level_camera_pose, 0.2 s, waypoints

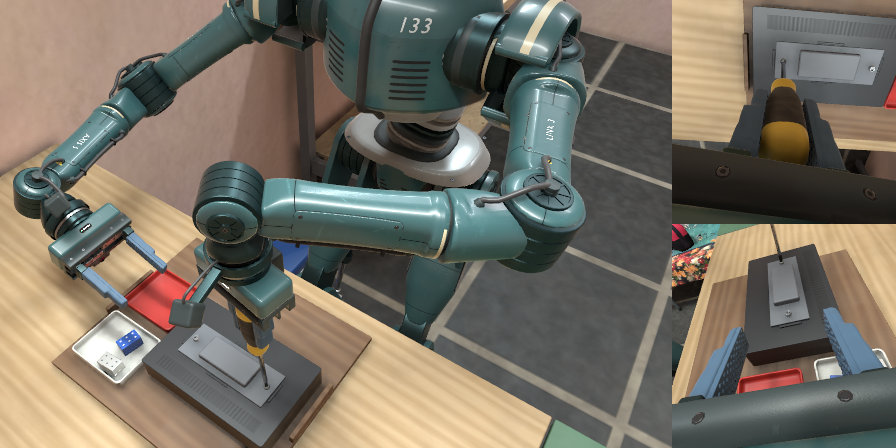R -287 640 499, 77 37 -51, -56 1 -83, 66. L -99 563 369, 0 100 0, -73 0 68, 29. Base. Camera 773, 0 72 69, 100 0 0
R428660375577537449444501417066 L475641342500600500427500568029 B500500500

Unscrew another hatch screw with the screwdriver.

L476641342500600500407500536000
